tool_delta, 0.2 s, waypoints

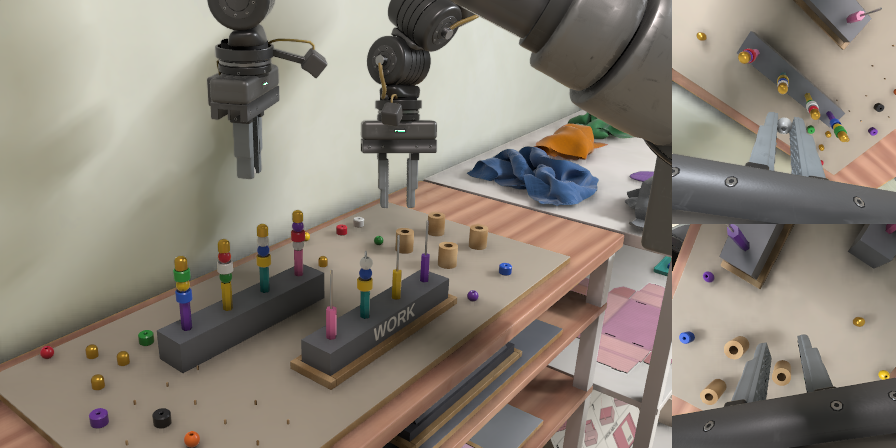R 95 394 1025, 1 97 -23, -100 0 -3, 29. L -110 286 865, -1 100 0, -26 0 -96, 15. Base. Camera 521, 0 39 92, 100 0 0

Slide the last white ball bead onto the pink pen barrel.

R453510519501502494500 L547530506500501488495 B500500500
